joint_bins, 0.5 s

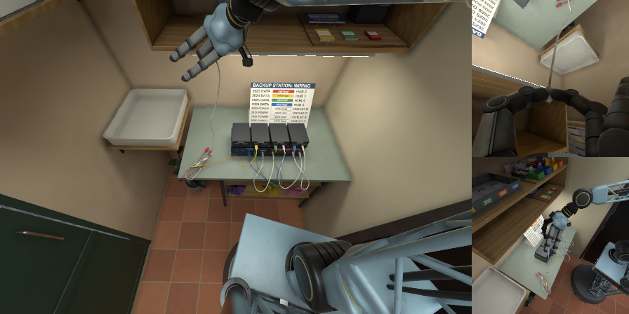R joints -23 -2 15 106 23 37 -123, 539 458 628, 37 57 -73, -84 54 0, 3, tips 0 -15 157, 30 124 157, 0 11 160, -30 124 158. Torso joints 600. Base. Camera 8 223 899, 53 16 -83, 28 -96 0

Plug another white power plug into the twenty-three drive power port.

123 133 134 130 126 104 138 0 128 128 128 128 128 128 128 128 128 128 128 128 128 128 128 128
